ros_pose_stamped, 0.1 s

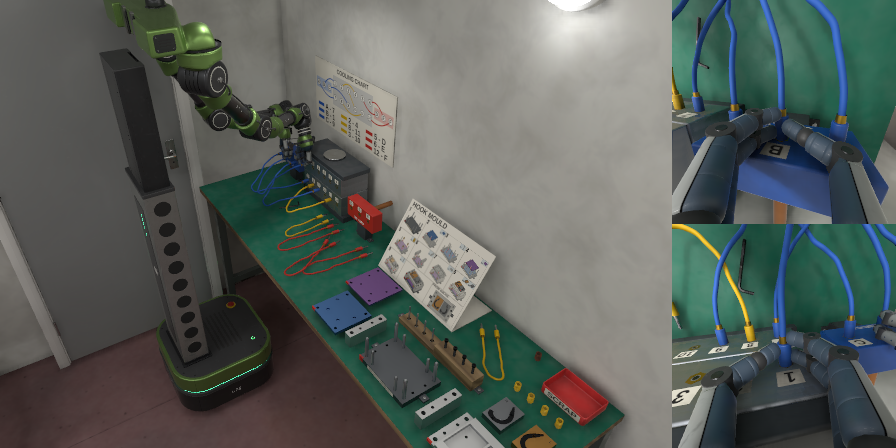R 572 59 994, -4 16 -99, -1 99 16, 7, tips 0 -12 142, 12 10 146, -12 13 147. L 573 240 951, -9 -25 -96, 6 97 -25, 2, tips 0 7 140, 12 -11 145, -12 -14 146. Base. Camera -433 -1836 2150, 43 70 -57, 85 -53 -1
right_pose: {position: {x: 0.5719, y: 0.0586, z: 0.9939}, orientation: {x: 0.008, y: -0.997, z: -0.078, w: 0.020}}
right_gripper: {position: 0.0066}
right_thumb: {thumb_x: 0.0000, thumb_y: -0.0119, thumb_z: 0.1422}
right_index: {index_x: 0.0115, index_y: 0.0105, index_z: 0.1464}
right_middle: {middle_x: -0.0115, middle_y: 0.0132, middle_z: 0.1468}
left_pose: {position: {x: 0.5729, y: 0.2401, z: 0.9505}, orientation: {x: -0.035, y: -0.991, z: 0.127, w: 0.038}}
left_gripper: {position: 0.0020}
left_thumb: {thumb_x: 0.0000, thumb_y: 0.0066, thumb_z: 0.1403}
left_index: {index_x: 0.0115, index_y: -0.0114, index_z: 0.1452}
left_middle: {middle_x: -0.0115, middle_y: -0.0138, middle_z: 0.1460}
base: {forward: 0.0000, left: 0.0000, turn_left: 0.000}

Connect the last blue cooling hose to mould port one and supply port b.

right_pose: {position: {x: 0.5806, y: 0.0596, z: 0.9969}, orientation: {x: 0.006, y: -0.997, z: -0.080, w: 0.016}}
right_gripper: {position: 0.0000}
right_thumb: {thumb_x: 0.0000, thumb_y: 0.0161, thumb_z: 0.1258}
right_index: {index_x: 0.0115, index_y: -0.0157, index_z: 0.1313}
right_middle: {middle_x: -0.0115, middle_y: -0.0138, middle_z: 0.1324}
left_pose: {position: {x: 0.5805, y: 0.2391, z: 0.9504}, orientation: {x: -0.034, y: -0.991, z: 0.127, w: 0.032}}
left_gripper: {position: 0.0000}
left_thumb: {thumb_x: 0.0000, thumb_y: -0.0159, thumb_z: 0.1264}
left_index: {index_x: 0.0115, index_y: 0.0112, index_z: 0.1333}
left_middle: {middle_x: -0.0115, middle_y: 0.0120, middle_z: 0.1327}
